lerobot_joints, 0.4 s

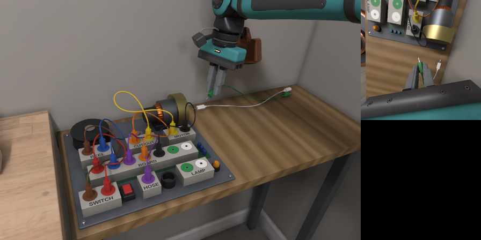R joints -13 7 97 8 79 64, 684 182 105, -9 13 -99, 79 61 1, 13. Camera 52 408 461, 80 -18 -57, -18 -98 5
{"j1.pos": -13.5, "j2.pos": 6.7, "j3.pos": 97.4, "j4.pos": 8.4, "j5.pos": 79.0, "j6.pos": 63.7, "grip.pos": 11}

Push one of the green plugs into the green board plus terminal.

{"j1.pos": -23.3, "j2.pos": -2.1, "j3.pos": 102.0, "j4.pos": -6.6, "j5.pos": 73.7, "j6.pos": 48.3, "grip.pos": 0}
